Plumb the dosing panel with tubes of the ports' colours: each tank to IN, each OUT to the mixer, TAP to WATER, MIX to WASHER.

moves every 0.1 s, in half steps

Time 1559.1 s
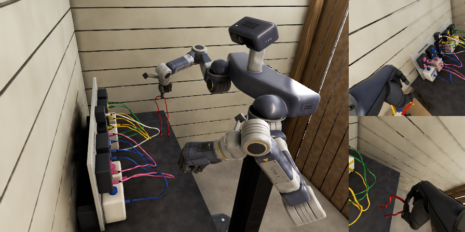C530 R486664586500600500505500600000t518537607i520553608m506545564r490542557l478541552e539604613 L514626389483596522595522479012t515472624i516434625m506456575r490460566l479461559e595642369

hold
hold
hold
hold
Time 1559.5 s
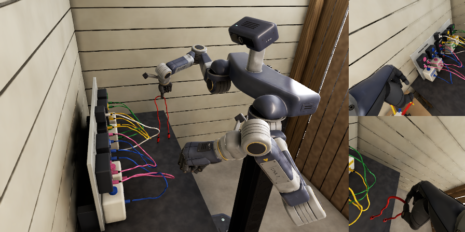C530 R486664586500600500505500600000t518537607i520553608m506545564r490542557l478541552e539604613 L514626389483596522595522479012t515472624i516434625m506456575r490460566l479461559e595642369

hold
hold
hold
hold
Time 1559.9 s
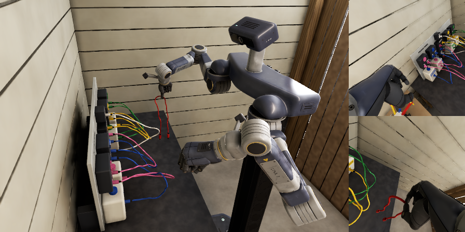C530 R486664586500600500505500600000t518537607i520553608m506545564r490542557l478541552e539604613 L514626389483596522595522479012t515472624i516434625m506456575r490460566l479461559e595642369

hold
hold
hold
hold
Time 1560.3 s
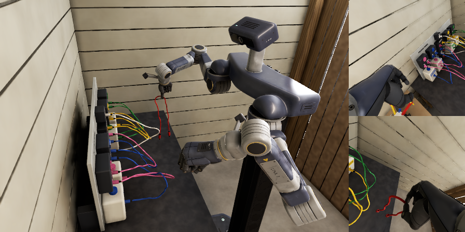C530 R486664586500600500505500600000t518537607i520553608m506545564r490542557l478541552e539604613 L514626389483596522595522479012t515472624i516434625m506456575r490460566l479461559e595642369

hold
hold
hold
hold
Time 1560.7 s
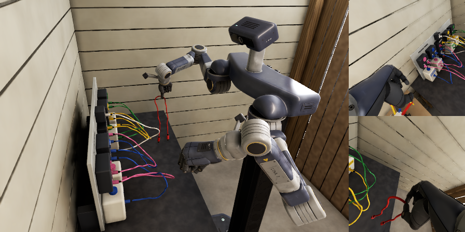C530 R486664586500600500505500600000t518537607i520553608m506545564r490542557l478541552e539604613 L514626389483596522595522479012t515472624i516434625m506456575r490460566l479461559e595642369

hold
hold
hold
hold
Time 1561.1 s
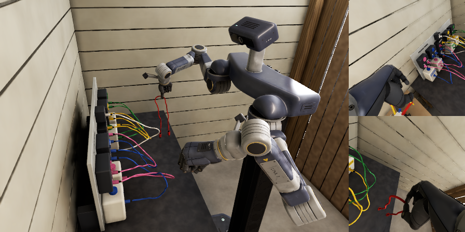C530 R486664586500600500505500600000t518537607i520553608m506545564r490542557l478541552e539604613 L514626389483596522595522479012t515472624i516434625m506456575r490460566l479461559e595642369

hold
hold
hold
hold
